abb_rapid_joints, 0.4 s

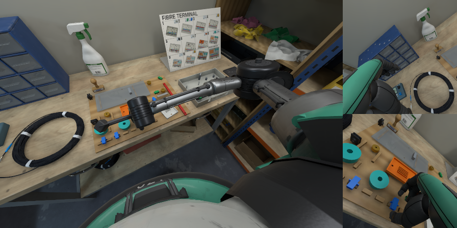R joints 75 29 -94 124 34 -88 90, 371 23 942, -1 1 -100, 99 13 -1, 24, tips 15 20 125, 15 74 125, 6 44 74, -10 40 66, -21 39 59. L joints 95 86 -42 117 89 -105 37, 361 378 1301, 0 -1 -100, -99 -16 0, 96, tips 15 12 123, 21 -106 124, 4 -106 125, -13 -107 122, -28 -104 102. Torso joints 319. Base. Head -18 52. Camera 95 -23 1365, 54 -19 -82, -30 -95 2
T_ROB_R: MoveAbsJ [75.1,28.6,-93.9,124.5,33.5,-88.1,90.3], vmax, fine, tool0;
T_ROB_R: g_MoveTo 23.8;
T_ROB_R: Set_thumb [15.1,19.9,124.8];
T_ROB_R: Set_index [15.5,73.6,125.0];
T_ROB_R: Set_middle [6.4,43.8,73.8];
T_ROB_R: Set_ring [-9.7,40.0,65.7];
T_ROB_R: Set_little [-21.3,39.1,59.3];
T_ROB_L: MoveAbsJ [94.7,86.2,-42.2,116.7,89.0,-105.0,36.6], vmax, fine, tool0;
T_ROB_L: g_MoveTo 96.0;
T_ROB_L: Set_thumb [15.1,12.0,123.1];
T_ROB_L: Set_index [21.1,-105.7,124.2];
T_ROB_L: Set_middle [4.0,-106.2,125.3];
T_ROB_L: Set_ring [-12.5,-106.9,121.5];
T_ROB_L: Set_little [-28.1,-104.4,102.2];
Set_torso [319.0];
Set_base [0.0,0.0,0.0];
Set_head [-17.6,51.9];

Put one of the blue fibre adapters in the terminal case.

T_ROB_R: MoveAbsJ [73.9,28.5,-95.0,123.6,31.6,-87.0,90.7], vmax, fine, tool0;
T_ROB_R: Set_thumb [15.0,20.0,124.8];
T_ROB_R: Set_index [15.4,73.6,124.9];
T_ROB_R: Set_middle [6.4,43.8,73.9];
T_ROB_R: Set_ring [-9.7,39.9,65.7];
T_ROB_R: Set_little [-20.8,39.1,58.5];
Set_base [0.2,0.0,0.0];
